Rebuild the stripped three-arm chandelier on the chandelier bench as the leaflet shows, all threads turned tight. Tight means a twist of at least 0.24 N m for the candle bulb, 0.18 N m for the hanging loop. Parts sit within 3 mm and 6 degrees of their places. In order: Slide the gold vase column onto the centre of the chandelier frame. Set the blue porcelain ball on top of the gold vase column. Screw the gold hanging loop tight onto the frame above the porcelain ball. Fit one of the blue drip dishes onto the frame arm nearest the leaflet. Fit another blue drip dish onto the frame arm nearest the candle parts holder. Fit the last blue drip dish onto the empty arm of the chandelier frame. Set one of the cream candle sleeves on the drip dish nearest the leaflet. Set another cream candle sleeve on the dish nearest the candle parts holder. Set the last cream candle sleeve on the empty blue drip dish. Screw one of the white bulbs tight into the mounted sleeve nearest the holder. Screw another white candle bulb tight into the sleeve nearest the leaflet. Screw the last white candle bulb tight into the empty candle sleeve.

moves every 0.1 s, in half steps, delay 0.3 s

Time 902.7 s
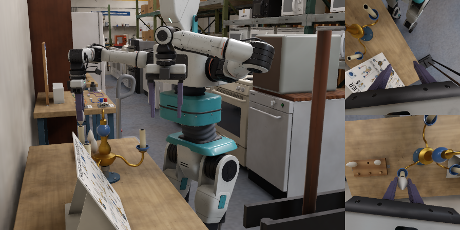C513 R401593634500600500499500400033e402527710 L495571551500600500600500491078e566519532

R500502500500610500500
R500502500500610500500e501492502
R498502501500610500500
R498502501500610500500
R498502501500610500500
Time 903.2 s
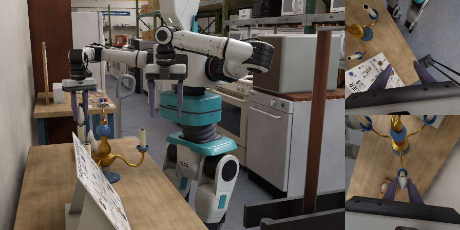C513 R400593634500600500412500452033e402526709 L495571551500600500600500491078e566519532

R500502500500610500500e500494497
R500502500500610500500
R500502500500610500500
R498504501500610500500e502490499
R498504501500610500500
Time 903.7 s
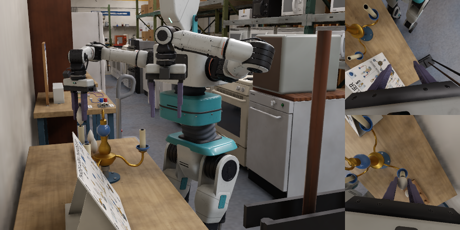C513 R400593634500600500415500553033e402524709 L495570551500600500600500491078e566519532

R498504501500610500500
R498504501500610500500
R498504501500610500500
R498504501500610500500
R498504501500610500500e502490499
